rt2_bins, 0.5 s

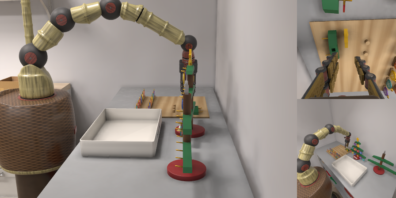R 798 126 973, 4 31 -95, -99 16 1, 40. Base. Camera 472 -1615 1410, 6 96 -26, 100 -7 -3

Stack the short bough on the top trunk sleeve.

0 157 128 117 128 128 128 178 128 128 128
